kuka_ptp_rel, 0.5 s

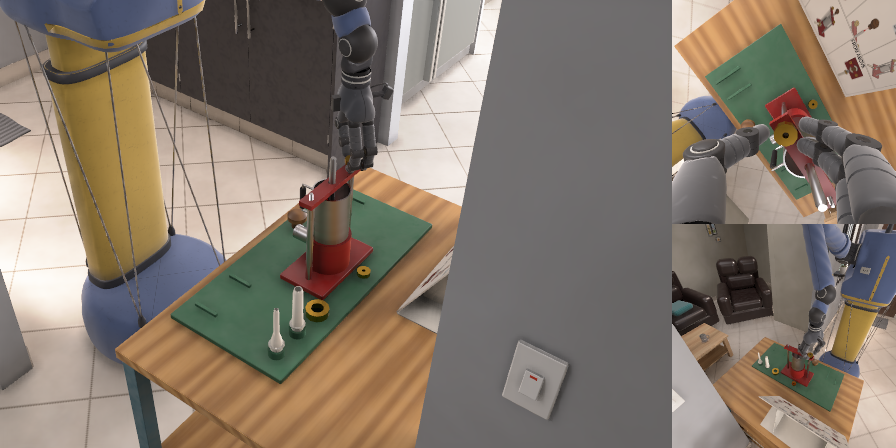R joints 122 13 -147 93 -39 27 -158, 855 -126 1140, 2 1 -100, 83 -56 1, 37, tips 0 -30 177, 15 29 178, -15 29 178. Torso joints 894. Base. Camera 1561 -1261 2030, -42 65 -63, 82 58 5

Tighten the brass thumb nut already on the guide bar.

PTP_REL {A1 -1.32, A2 1.77, A3 3.35, A4 -0.41, A5 -4.06, A6 -1.07, A7 6.13}
GRIP(21.0)
SET_thumb({thumb_x 0.0, thumb_y 8.7, thumb_z 0.1})
SET_index({index_x 0.0, index_y -7.7, index_z 0.2})
SET_middle({middle_x 0.0, middle_y -8.3, middle_z 0.1})
SET_torso({t1 -1.1})
